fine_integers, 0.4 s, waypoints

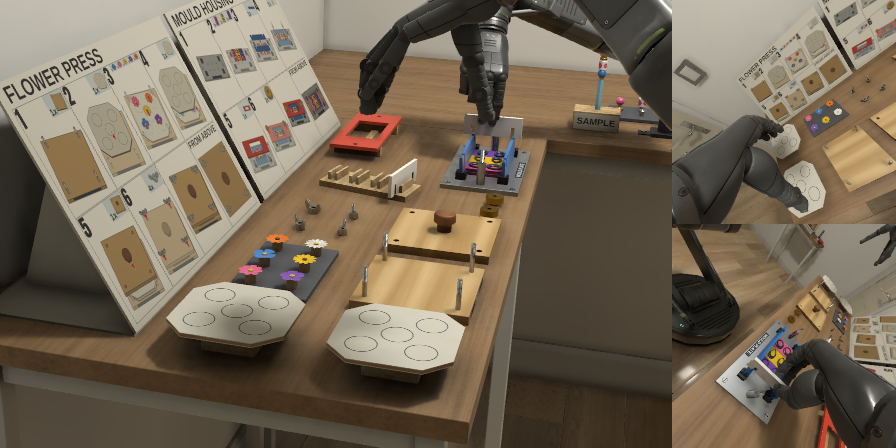R 504 -340 874, 7 -5 -100, -15 99 -6, 0, tips 16 38 124, 24 54 125, 6 52 124, -10 43 56, -22 42 51. L 500 306 1059, 0 0 -100, -100 0 0, 96, tips 15 12 123, 21 -106 124, 4 -106 125, -13 -107 122, -28 -104 102. Base. Camera 333 1354 1340, 23 -90 -37, -97 -25 3
50399,-33962,87388,-2296,30631,-821,16,1565,3776,12419,2354,5419,12517,589,5165,12441,-1003,4324,5602,-2186,4160,5118,49951,30627,105854,22219,-22197,-33,9600,1505,1197,12309,2108,-10567,12423,400,-10621,12529,-1253,-10688,12155,-2814,-10439,10221,0,0,0

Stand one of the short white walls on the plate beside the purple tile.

50012,-34064,87188,-2268,30656,-710,16,1661,5296,11857,2175,4764,12272,536,4440,12041,-1027,4276,5551,-2116,4072,5201,49886,30706,105843,22227,-22195,-23,9600,1505,1197,12309,2108,-10567,12423,399,-10621,12529,-1253,-10688,12155,-2814,-10439,10221,4,34,2
